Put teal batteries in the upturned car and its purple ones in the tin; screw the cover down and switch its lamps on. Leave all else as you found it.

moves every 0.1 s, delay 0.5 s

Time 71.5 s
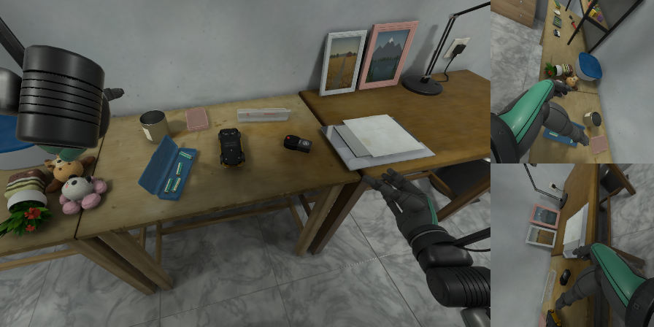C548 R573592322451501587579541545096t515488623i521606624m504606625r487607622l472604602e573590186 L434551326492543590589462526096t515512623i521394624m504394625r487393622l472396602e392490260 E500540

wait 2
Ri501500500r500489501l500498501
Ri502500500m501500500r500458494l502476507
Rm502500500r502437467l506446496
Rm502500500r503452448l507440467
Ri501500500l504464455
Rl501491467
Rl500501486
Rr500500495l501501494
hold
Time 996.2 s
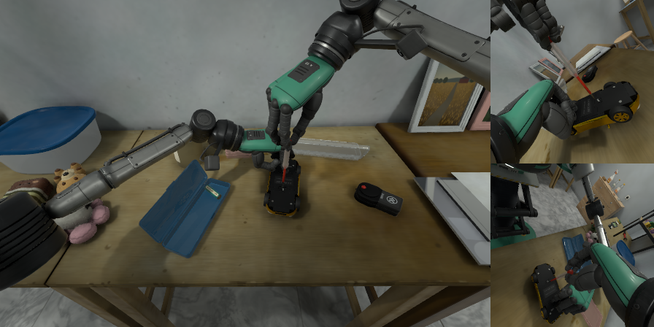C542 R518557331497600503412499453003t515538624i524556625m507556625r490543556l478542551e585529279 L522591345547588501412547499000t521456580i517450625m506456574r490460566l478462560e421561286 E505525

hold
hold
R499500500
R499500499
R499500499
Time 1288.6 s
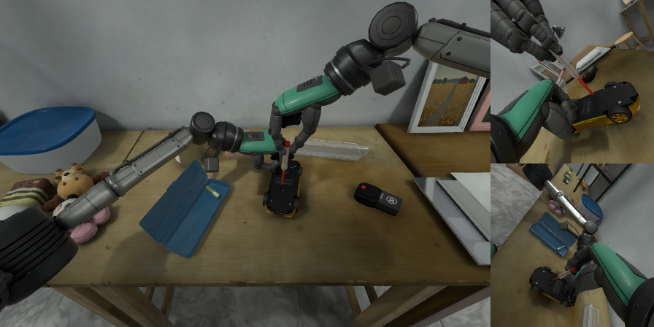C542 R519562332496600499403496525000t513539624i524556625m506551625r490543556l478541551e601526268 L522592345548588501412548499000t521456580i517449625m506457574r490460566l477461560e423567285 E505525

hold
hold
hold
R500501501
hold
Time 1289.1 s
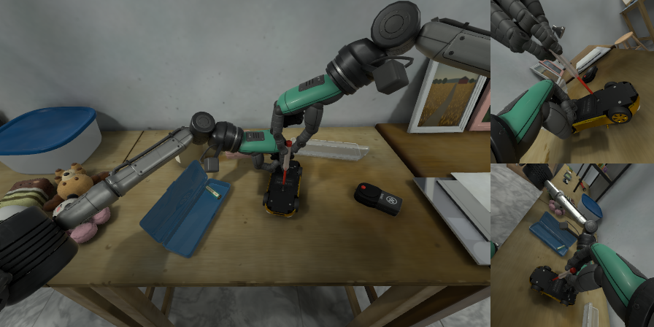C542 R519561332496600499403496525000t513539623i524556625m506551625r490543556l478541551e601526268 L522592345548588501412548499000t521456580i517449625m506457574r490460566l477461560e423567285 E505525

Li500498500
R500501501
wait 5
Li499499500
hold
hold
hold
R501501502
hold
hold
hold
hold
R500500500
hold
hold
R500501501
hold
R499501500
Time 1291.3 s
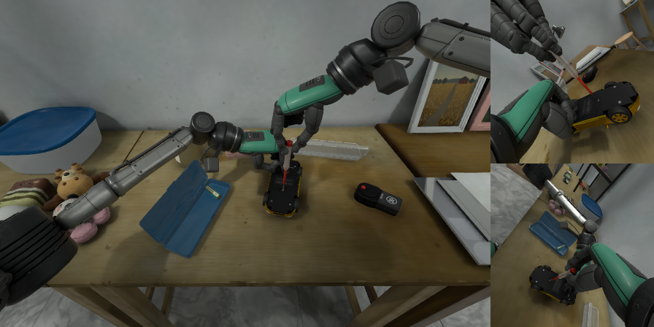C542 R520562333496600499403496525000t513539623i524556625m506552625r490543556l478541551e601527268 L522592345548588501412548499000t521456580i517449625m506457574r490460566l477461560e423567285 E505525

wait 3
R501501501500502500500
R501501501500504500500
R501501501500504500500
R501501501500503500500t504509497i497489496m500498499
R500501501
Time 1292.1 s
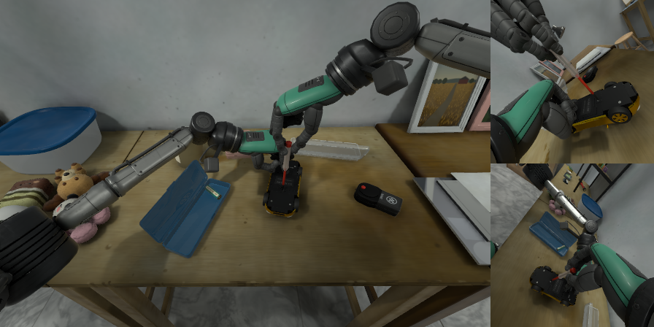C542 R519562332496600499403496525000t513539623i524556625m506552625r490543556l478541551e601527268 L522592345548588501412548499000t521456580i517449625m506457574r490460566l477461560e423567285 E505525

hold
R500501501500501500500
hold
hold
R501501502500499500500
